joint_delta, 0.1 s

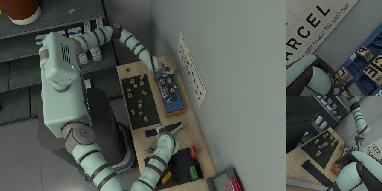R joints 57 84 -60 116 133 -62 -35, 398 -234 178, 0 0 -100, 9 100 0, 60, tips 13 -11 103, 13 88 104, 5 36 63. L joints 65 45 -71 94 58 -77 95, 560 133 79, 0 1 -100, -100 1 0, 7, tips 13 -25 104, 13 -52 105, 6 -37 53. Torso joints 281. Base. Camera 276 -570 1321, 7 45 -89, 97 -24 -4

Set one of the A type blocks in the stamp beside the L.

R500500500500500500500501t500500500i501501500m500500500 L501501501498502502497501t500501500i500499500m500500500 B500500500
